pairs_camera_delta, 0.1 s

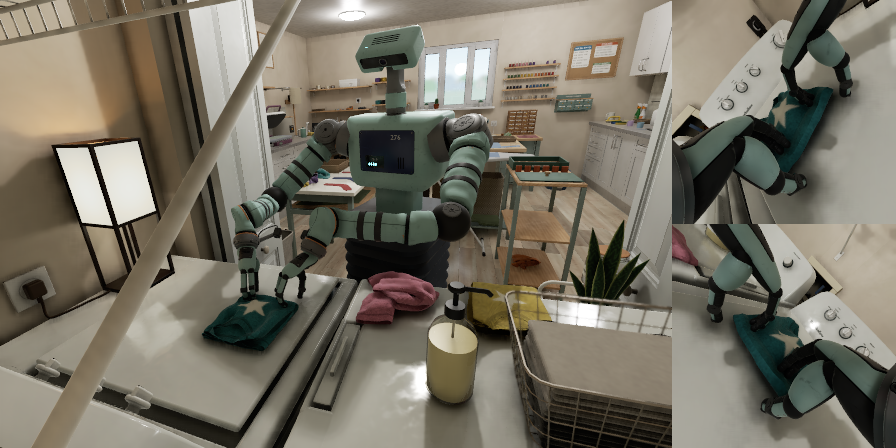R -206 173 821, 10 97 22, 2 21 -98, 40, tips 12 13 105, 18 65 105, 3 66 105. L -107 179 789, -6 96 27, 68 -16 72, 40, tips 12 -13 104, 18 -65 105, 3 -66 106. Base. Camera 470, -6 -93 -35

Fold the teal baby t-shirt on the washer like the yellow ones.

R: position x=+0 y=+1 z=+0 grip=-1 thumb thumb_x=+0 thumb_y=+0 thumb_z=+0 index index_x=+0 index_y=+0 index_z=+0 | L: position x=+0 y=+2 z=+0 grip=-1 thumb thumb_x=+0 thumb_y=+0 thumb_z=+0 index index_x=+0 index_y=-1 index_z=+0 middle middle_x=+0 middle_y=+0 middle_z=+0 | base forward=+0 left=+0 turn_left=+0.0
